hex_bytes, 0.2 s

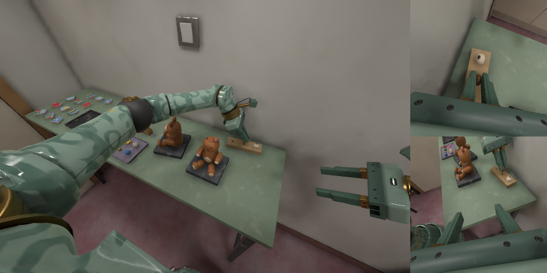R 299 339 181, -66 57 49, 59 -1 80, 63. L 170 438 431, 54 82 -18, -33 0 -94, 11. Base. Head 26 45. Camera 498, 0 71 71, 100 0 0

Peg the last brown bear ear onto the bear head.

8008008008008008006E786483B756800800800FF6800800800800800
